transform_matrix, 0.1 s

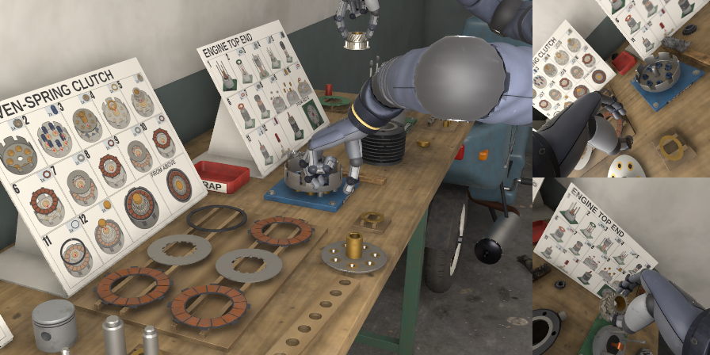R 585 -331 264, 0 0 -100, 100 -1 0, 38, tips 14 20 124, 24 72 125, 6 73 125, -10 43 56, -22 42 51. L 497 162 87, 1 0 -100, -99 17 -1, 41, tips 15 -20 124, 24 -76 125, 7 -75 125, -10 -40 66, -21 -39 60. Base. Camera 221 1205 532, 33 -87 -37, -93 -36 0
right matrix: 0.006 1.000 -0.003 0.585 1.000 -0.006 0.000 -0.331 0.000 -0.003 -1.000 0.264; gripper: 0.038; thumb: 0.014 0.020 0.124; index: 0.024 0.072 0.125; middle: 0.006 0.073 0.125; ring: -0.010 0.043 0.056; little: -0.022 0.042 0.051
left matrix: -0.171 -0.985 0.005 0.497 -0.985 0.171 0.001 0.162 -0.002 -0.005 -1.000 0.087; gripper: 0.041; thumb: 0.015 -0.020 0.124; index: 0.024 -0.076 0.125; middle: 0.007 -0.075 0.125; ring: -0.010 -0.040 0.066; little: -0.021 -0.039 0.060
base: 0.000 0.000 0.000

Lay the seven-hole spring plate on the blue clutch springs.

right matrix: 0.006 1.000 -0.003 0.585 1.000 -0.006 -0.001 -0.331 -0.001 -0.003 -1.000 0.265; gripper: 0.024; thumb: 0.016 0.048 0.116; index: 0.022 0.058 0.122; middle: 0.006 0.060 0.120; ring: -0.011 0.042 0.056; little: -0.021 0.041 0.052
left matrix: -0.273 -0.962 0.005 0.469 -0.962 0.273 0.001 0.204 -0.002 -0.005 -1.000 0.085; gripper: 0.042; thumb: 0.015 -0.019 0.124; index: 0.024 -0.075 0.125; middle: 0.007 -0.074 0.125; ring: -0.010 -0.040 0.065; little: -0.021 -0.040 0.059
